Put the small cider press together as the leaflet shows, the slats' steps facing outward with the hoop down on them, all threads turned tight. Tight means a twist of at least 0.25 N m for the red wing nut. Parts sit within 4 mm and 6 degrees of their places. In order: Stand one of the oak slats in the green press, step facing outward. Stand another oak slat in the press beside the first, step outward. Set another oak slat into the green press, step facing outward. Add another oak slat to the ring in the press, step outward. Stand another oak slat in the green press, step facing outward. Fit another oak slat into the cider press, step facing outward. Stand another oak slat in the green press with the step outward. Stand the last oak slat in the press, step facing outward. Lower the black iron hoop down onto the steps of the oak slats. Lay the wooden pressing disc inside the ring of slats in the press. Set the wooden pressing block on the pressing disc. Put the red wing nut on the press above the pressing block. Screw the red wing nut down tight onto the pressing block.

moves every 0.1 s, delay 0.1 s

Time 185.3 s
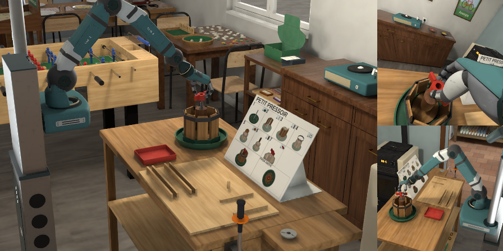C522 R512699853502593536600500495027t515525624i521567625m504568626e422592807

R501505500
R500506500499499500500
R500506500
R500505500
R500505500
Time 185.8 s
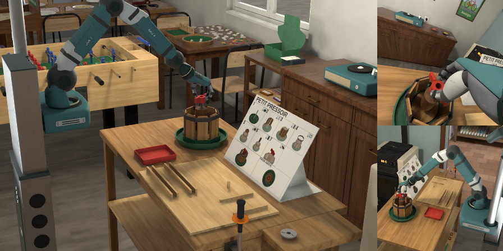C522 R512702853501594534600500498027t515525624i521567625m504568626e424594808

R499505500
R500504500
R500503500
R500502500
hold
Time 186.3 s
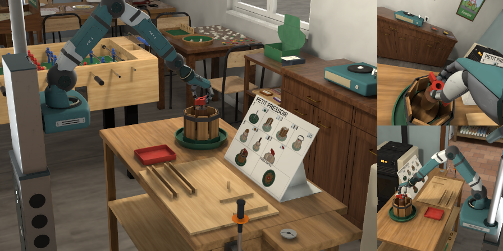C522 R512704853501594534600500498027t515525624i521567625m504568626e425595808

R500500500
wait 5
Rt500511498i500495499
Rt500505499i500498499m500498499
Rt500499500i500501500m500501500
Rt500497500i500503500m500503500
Rt500495500i500505500m500505500
Rt500491500i500510500m500510500
Rt500493500i500507501m500508500
Rt500496500m500505500
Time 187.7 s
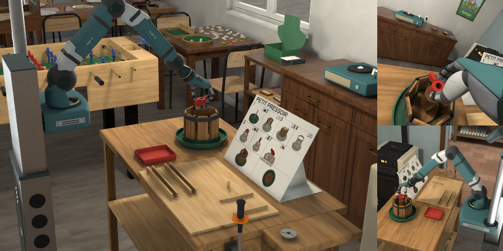C522 R512704853501594534600500498038t515520624i521572625m504573626e425595808

Ri500501500m500501500
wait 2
R500499500
hold
R500498500
R500498500
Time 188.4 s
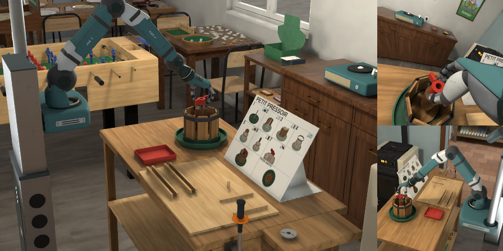C522 R512704853501594534600500498047t515516624i521577625m504578626e425595808

R500495500
R500492500
R500489500
R499488500
R500489500
